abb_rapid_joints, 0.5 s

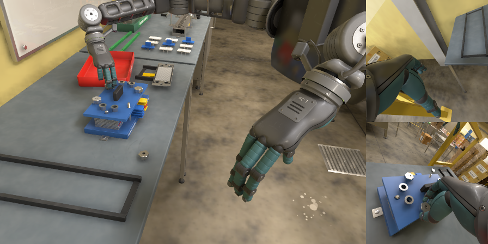R joints 89 69 -97 73 130 -79 -88, 527 -435 89, 0 1 -100, 6 100 1, 25, tips 16 26 125, 24 66 125, 6 65 125, -10 43 56. L joints 59 56 -39 126 57 -98 51, 496 235 229, 0 0 -100, -100 0 0, 96, tips 15 12 123, 21 -106 124, 4 -106 125, -12 -107 122. Torso joints 261. Base. Camera 792 433 533, -46 -69 -56, -85 53 5
T_ROB_R: MoveAbsJ [89.1,68.7,-97.1,73.4,130.0,-79.2,-88.1], vmax, fine, tool0;
T_ROB_R: g_MoveTo 25.0;
T_ROB_R: Set_thumb [15.8,25.7,124.6];
T_ROB_R: Set_index [23.8,65.8,124.8];
T_ROB_R: Set_middle [6.1,65.4,124.6];
T_ROB_R: Set_ring [-10.2,43.2,55.8];
T_ROB_L: MoveAbsJ [59.1,56.3,-39.5,125.9,57.4,-98.1,51.4], vmax, fine, tool0;
T_ROB_L: g_MoveTo 96.0;
T_ROB_L: Set_thumb [15.1,12.0,123.1];
T_ROB_L: Set_index [21.1,-105.7,124.2];
T_ROB_L: Set_middle [4.0,-106.2,125.3];
T_ROB_L: Set_ring [-12.5,-106.9,121.5];
Set_torso [261.2];
Set_base [0.0,0.0,0.0];

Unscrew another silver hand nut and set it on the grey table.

T_ROB_R: MoveAbsJ [92.1,83.8,-100.1,98.5,106.2,-47.9,-27.7], vmax, fine, tool0;
T_ROB_R: g_MoveTo 32.7;
T_ROB_R: Set_thumb [15.9,23.3,124.5];
T_ROB_R: Set_index [23.8,70.8,124.8];
T_ROB_R: Set_middle [6.1,70.3,125.0];
T_ROB_R: Set_ring [-10.2,42.2,59.8];
Set_base [0.0,0.1,0.0];
